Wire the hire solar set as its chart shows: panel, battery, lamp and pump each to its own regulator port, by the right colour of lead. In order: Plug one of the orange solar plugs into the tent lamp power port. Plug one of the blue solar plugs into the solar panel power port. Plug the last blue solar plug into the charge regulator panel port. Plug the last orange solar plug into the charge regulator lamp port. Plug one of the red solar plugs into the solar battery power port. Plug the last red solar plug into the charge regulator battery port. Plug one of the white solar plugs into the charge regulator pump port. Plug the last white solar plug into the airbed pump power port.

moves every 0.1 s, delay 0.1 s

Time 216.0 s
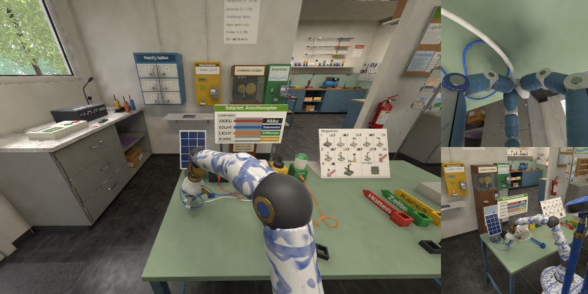C526 R469625372476596513412484454008t500490630i513509632m490501630e527549297

R557500512500522500500
R558501512500522500500
R557501512500521501500i491493494
R557501512500521501500
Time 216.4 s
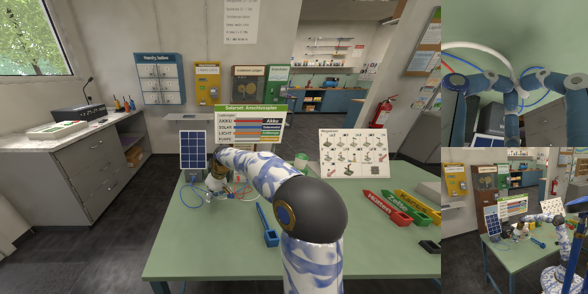C526 R494624378481596521403484485008t500490630i513509632m490501630e533545290

R557500512501522501500
R557501512502522502500
R558501512502521502500
R558501512502521502500
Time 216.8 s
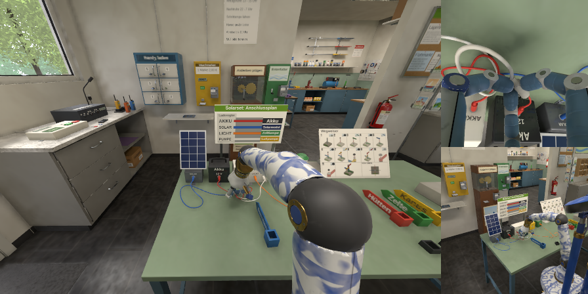C526 R519624383485595528403480517008t500490630i513509632m490501630e538544287

R557501512502521503500
R557501512503521504500
R557501512503521504500
R557501512503521504500
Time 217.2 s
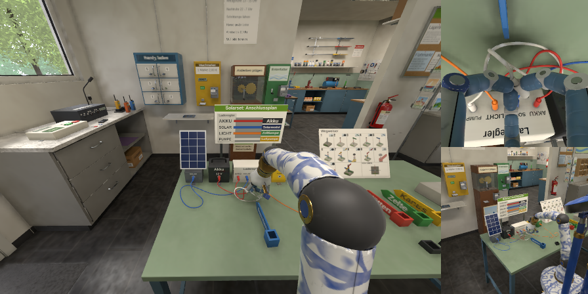C526 R545624388490593535415474545008t500490631i513509632m490501630e542544288

R557501512503521504500
R557502513504521504500
R555505517504521505500
R550510521504520506500
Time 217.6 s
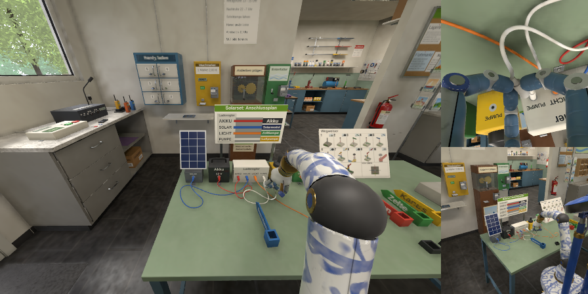C526 R570625393496591541435466568008t500490631i513509632m490501630e548547293

R535516525504516504500
R521519527503511503500
R508517523502506501500
R502513516e499510515
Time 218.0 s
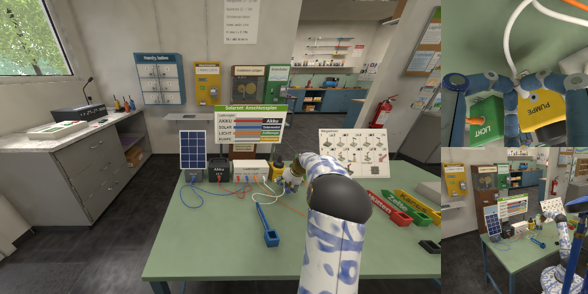C526 R587631404499589546456459580008t500490631i513509632m490500630e555554304

R498506508
hold
hold
hold
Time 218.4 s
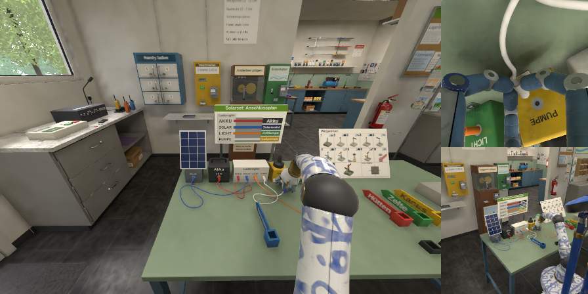C526 R587635408501589546457458580008t500490630i513509632m490500630e555557308

hold
R499496505503494497500
R498493510505489495500i492492494m507502497
R498495510504492496500
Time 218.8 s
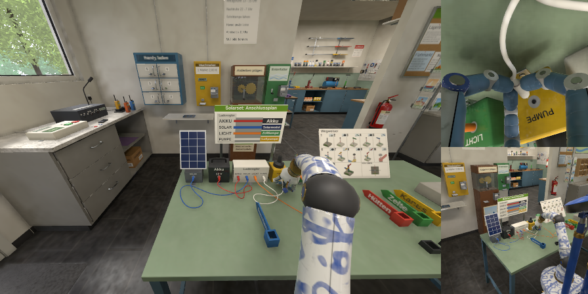C526 R587634409500587549451458576008t500490630i513509632m490500630e555557307

R500499508
R500500505
hold
hold
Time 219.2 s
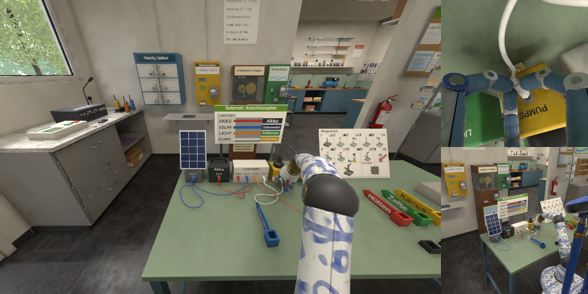C526 R587633412500586551447457573008t500490631i513508632m490500630e556558308

R499498501502500501500t500505497i490492493m509502496
R499497501503500501500t500507495i487490490m511501493
R500496500504500500500t500508495i486490490m512500493
R499495500505500499500t500509495i485489489m513500492
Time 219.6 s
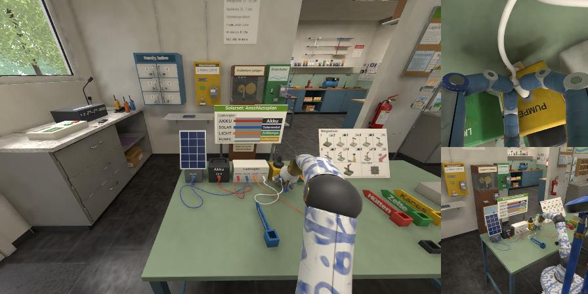C526 R587632412500585553447455572008t500490631i513508632m490500630e556557307

R499494501505500500500
R500494502505500500500i485489488
R500496503505500500500t500509494
R499497505504500500500
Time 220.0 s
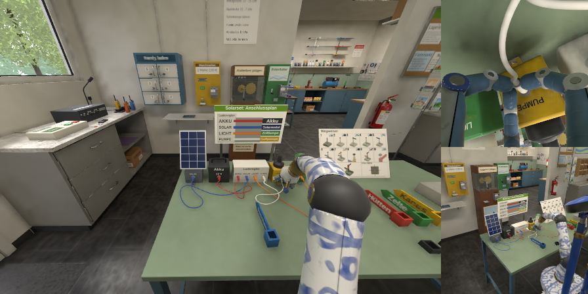C526 R587631412500581559447450568007t500489631i513509633m491499630e557555304

R499499507503500500500
R499499508
R498499509502500500500i485489487m511502493
R498499508503500500500
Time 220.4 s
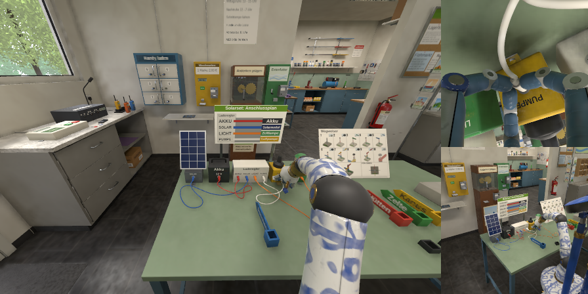C526 R587630414500579562447448567008t500489631i513508633m491499630e558555304

R499499507i484491488m511500493
R498499508
hold
R499500506501500500500
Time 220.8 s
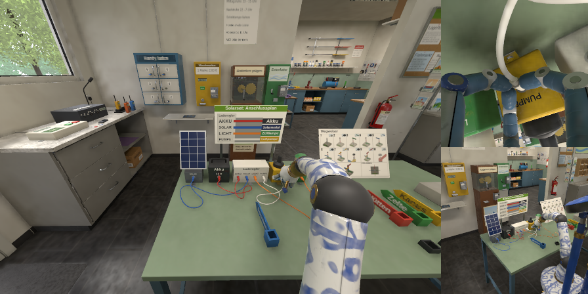C526 R587630415500578563446447566008t500488632i514507633m491497629e558555304

hold
hold
R499500503
R499500501
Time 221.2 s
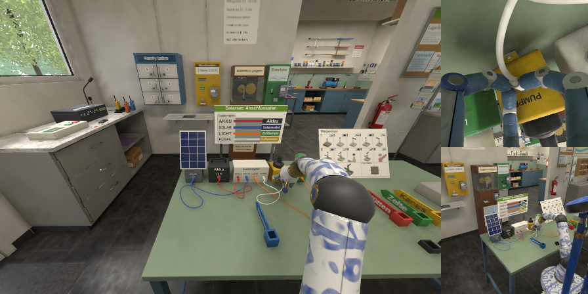C526 R587630415500577564446446565008t500488632i514507633m491497629e558555304

R499500498
R499500496
R499500497
Rt500506495i489491491m508499494
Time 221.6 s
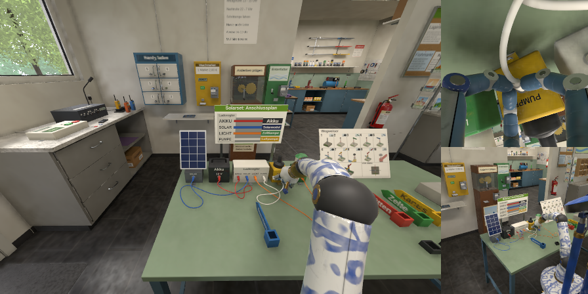C526 R586630413500577564446446565007t500490632i512510633m491499629e558554302

Rt500502498i497496497m503500498
Rt500499500i501499500m499500500
Rt500498500i502500500m499501500
Rt500497500i503500500m498501500
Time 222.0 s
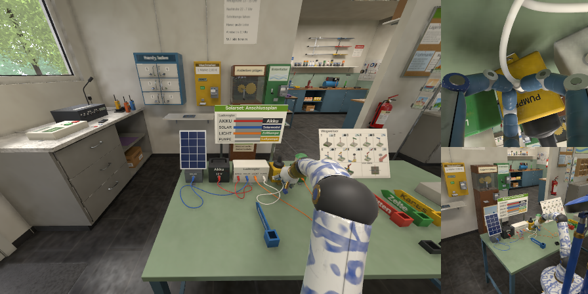C526 R586630413500577564446446565009t500489632i512510633m490499630e558554302

Rt500497500i503500500m498501500
Rt500493500i505502500m494505501
Rt500491501i507503500m492509502
Ri505502500m493509502
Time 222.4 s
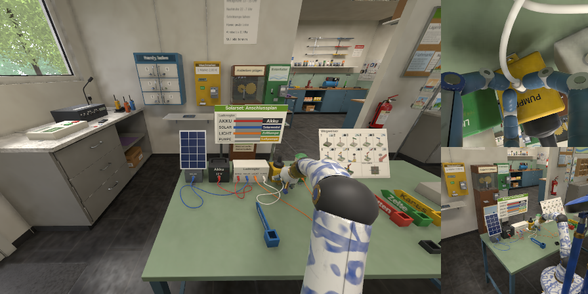C526 R586630413500577564446446565017t500483632i516511633m486502630e558554302

Ri502500500m495507502
Rt500498500m495506502
Rm495507503
Rm495508503
R499499499m495509503
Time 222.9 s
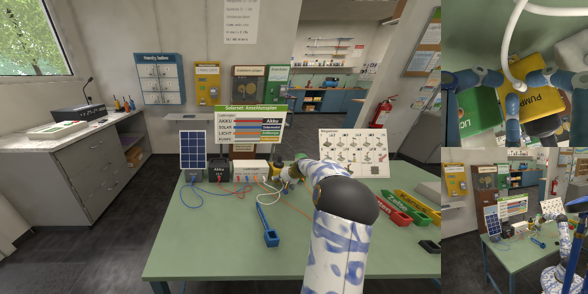C526 R586630413500577564447446565026t500477632i520512633m483507631e558554302

R499499497m494509503
R499499494m494509503
R499500493
R499500495m498503502
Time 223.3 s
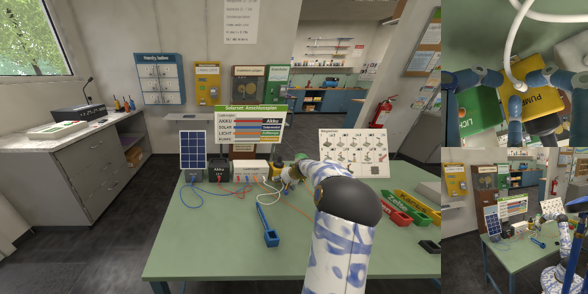C526 R586630411500577564447446565031t500477632i520512633m479514633e558553301

Rm502497499
Rm503495499
hold
R500499499m502497499
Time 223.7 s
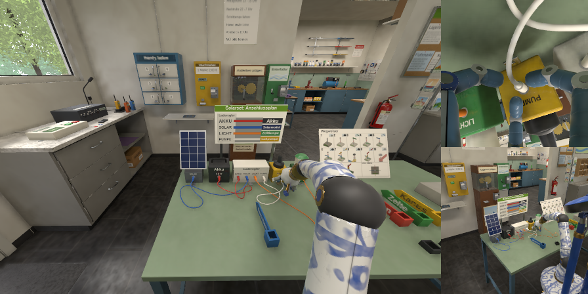C526 R586630410500577564446446565032t500477632i520512633m478514633e558552300

R500495496
R501490491
R501484486
R500479481
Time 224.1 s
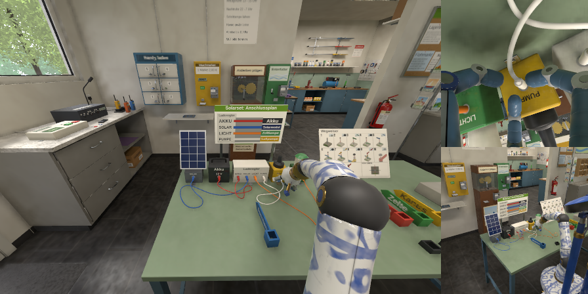C526 R586628408500577564446446565030t500477632i520512633m480512633e557551298

R500474474
R500473470
R500476472
R500481476
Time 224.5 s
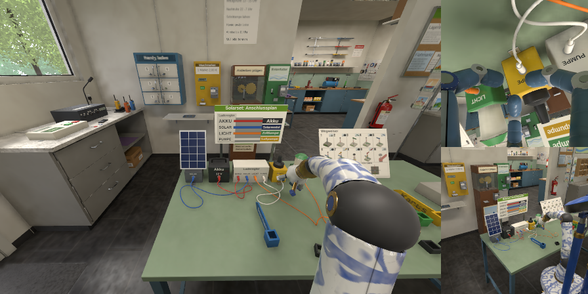C526 R586617398500577564446446565030t500477632i520512633m480512633e553545287

R501487482
R500492488
R501496494
R500498498
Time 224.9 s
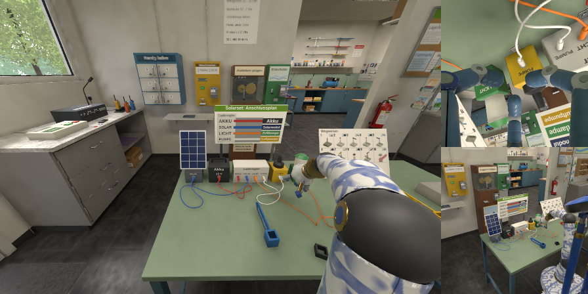C526 R586611389500577564446446565030t500477632i520512633m480512633e550542280

hold
hold
hold
hold
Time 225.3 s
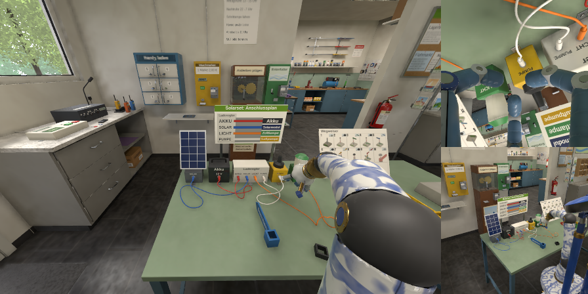C526 R586611389500577564446446565030t500477632i520512633m480512633e550542279

hold
hold
hold
hold
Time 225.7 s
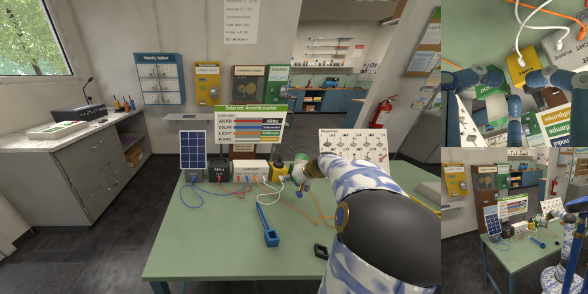C526 R586611389500577564446446565030t500477632i520512633m480512633e550542279

hold
hold
hold
hold
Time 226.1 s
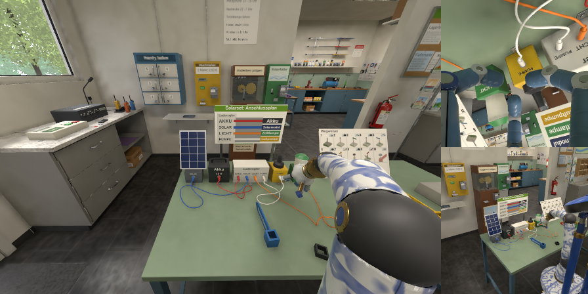C526 R586611389500577564446446565030t500477632i520512633m480512633e550542279

done
